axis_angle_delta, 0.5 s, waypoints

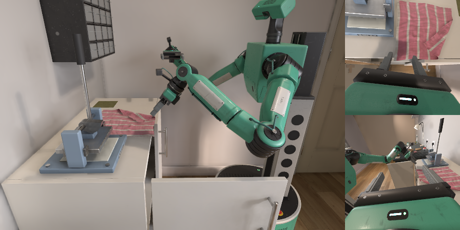R 597 -47 1158, -17 98 -7, 98 17 1, 110. L 632 393 987, 64 -1 -77, -3 -100 -1, 56. Camera 480 1196 1296, 9 -92 -38, -100 -10 0

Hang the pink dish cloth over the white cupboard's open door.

right position: -0.1 -0.1 0.0; rotation: 0.61 -0.79 0.05 0.1
left position: 3.9 -2.5 -9.4; rotation: -0.16 0.90 0.41 5.3
